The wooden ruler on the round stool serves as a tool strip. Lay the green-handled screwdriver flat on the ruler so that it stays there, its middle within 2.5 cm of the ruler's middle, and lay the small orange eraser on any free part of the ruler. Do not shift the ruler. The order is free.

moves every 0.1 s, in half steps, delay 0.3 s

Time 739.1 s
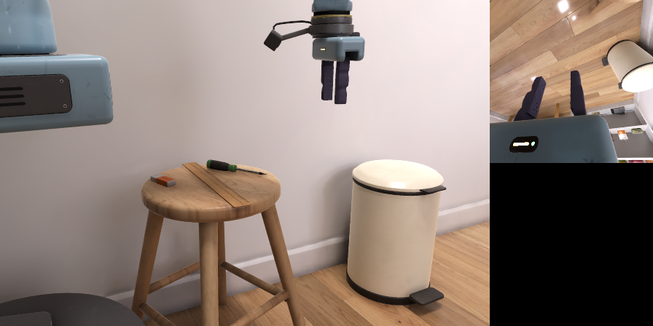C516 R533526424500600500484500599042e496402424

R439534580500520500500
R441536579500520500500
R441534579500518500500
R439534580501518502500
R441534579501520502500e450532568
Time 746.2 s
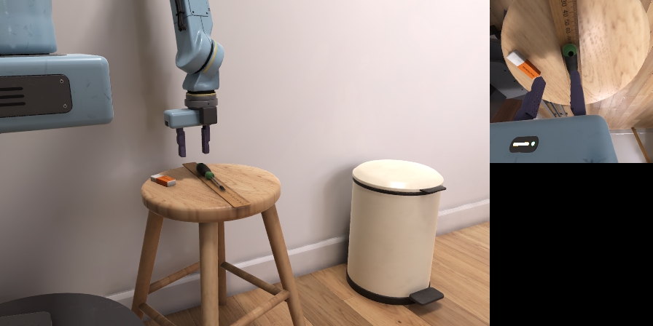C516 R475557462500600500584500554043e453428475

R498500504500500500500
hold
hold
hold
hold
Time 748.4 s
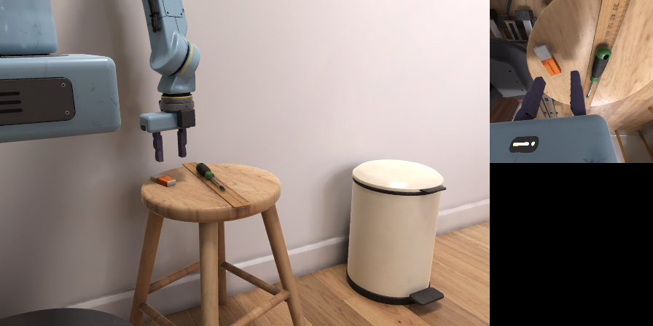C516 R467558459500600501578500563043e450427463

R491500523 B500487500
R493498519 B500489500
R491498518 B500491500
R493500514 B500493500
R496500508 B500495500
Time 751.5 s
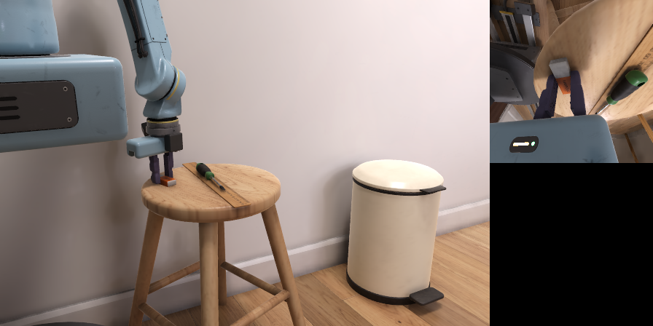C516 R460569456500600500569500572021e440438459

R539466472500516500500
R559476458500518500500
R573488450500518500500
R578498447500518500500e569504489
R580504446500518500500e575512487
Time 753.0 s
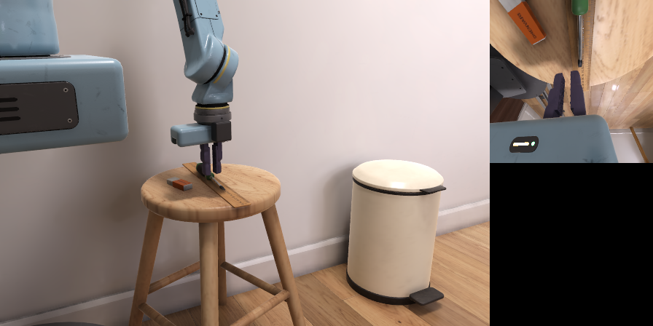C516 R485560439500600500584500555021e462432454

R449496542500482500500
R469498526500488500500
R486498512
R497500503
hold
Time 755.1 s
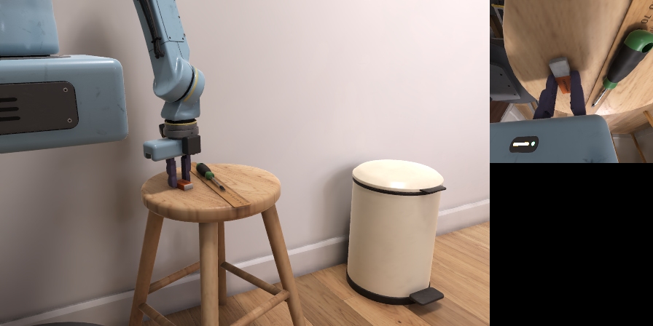C516 R470570450500600500573500569021e446441459

R508466494500506500500
R518460487500510500500
R538466473500514500500e546464483
R557476460500518500500
R571490451500520500500
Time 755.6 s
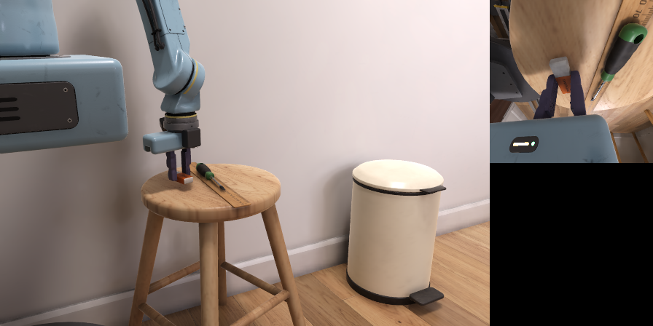C516 R471565449500600500574500567021e447436458

R573502450500520500500
R574510445500520500500
R570512449500518500500
R556510461499516498500
R538508473499512498500
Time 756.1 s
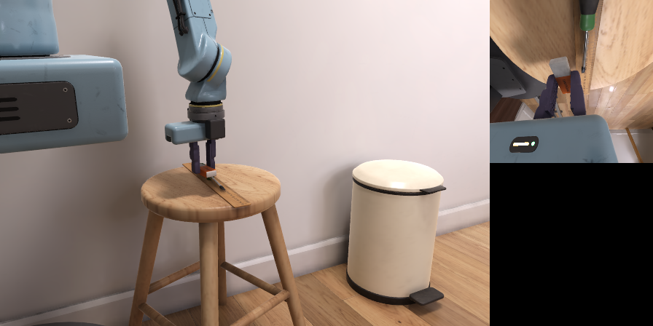C516 R488560437500600500585500552021e466433453

R518504487500506500500
hold
hold
hold
R500510500
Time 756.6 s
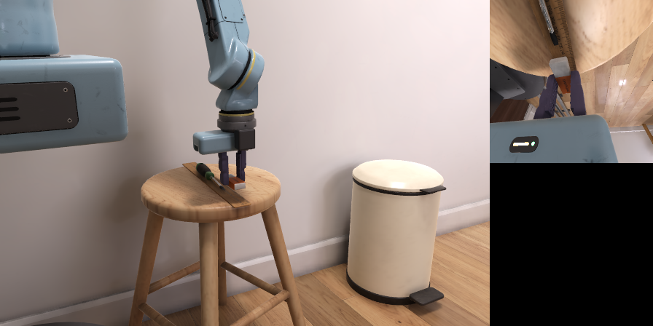C516 R499562429500600500590500543021e475436450

R500520500
R500524500
R500524500
R500520500
R500512500500500500514
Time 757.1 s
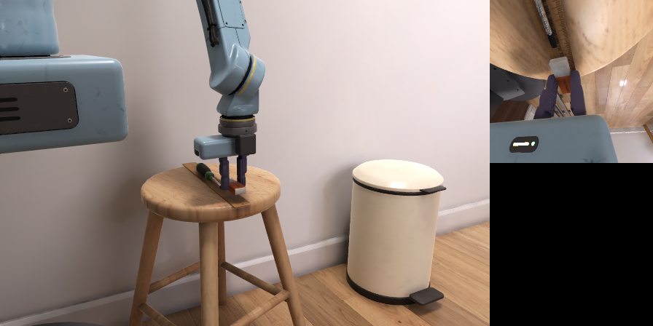C516 R498565429500600500590500543021e475438450

R500506500
hold
hold
hold
hold
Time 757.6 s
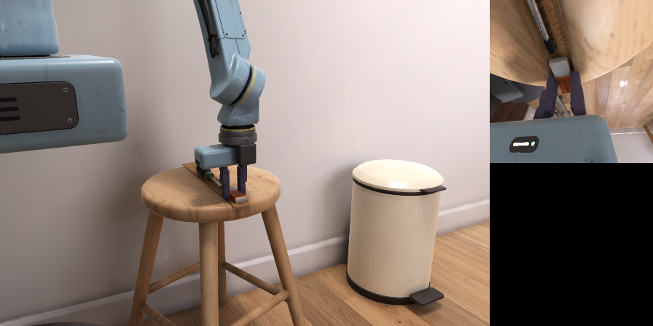C516 R499569429500600500590500543021e475443451

hold
hold
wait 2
R503492500
R505482503
R505462503
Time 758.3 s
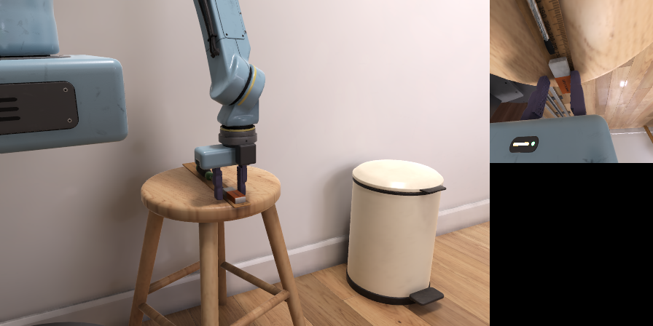C516 R498569429500600500590500543035e475443451

R503442500500500500509
R502428499e507418471
R500420500500500500527e509408461
R500420500e506408458
R501424502500500500517
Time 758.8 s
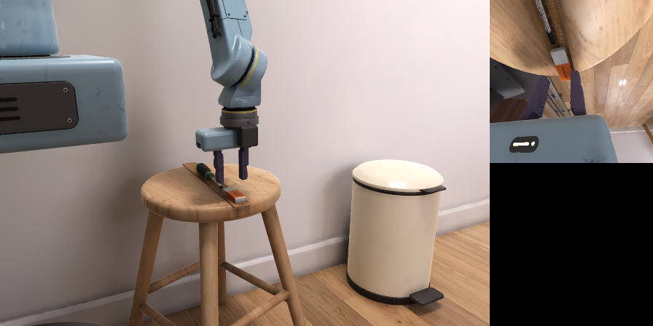C516 R499559430500600500590500543039e476434449

R501442502
R500460500
R502480499
R500494500
hold
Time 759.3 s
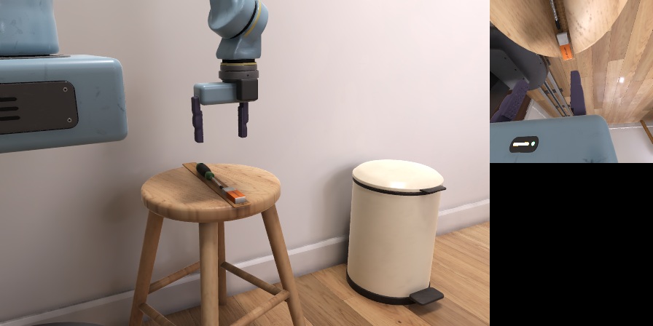C516 R499540430500600500590500543072e477412439

hold
hold
hold
hold
hold
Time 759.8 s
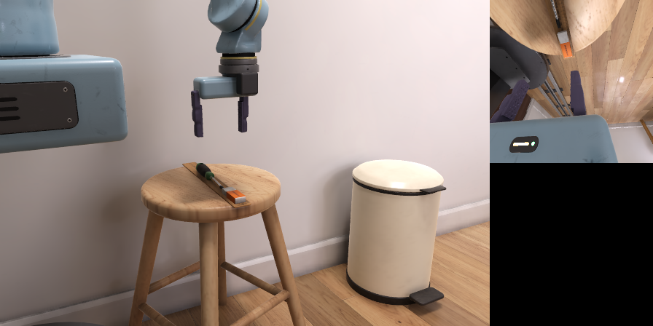C516 R499539430500600500590500543072e477409437

hold
hold
hold
hold
hold
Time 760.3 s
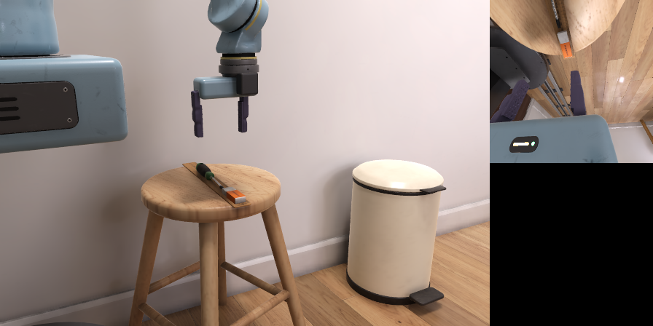C516 R499539430500600500590500543072e477409437

done
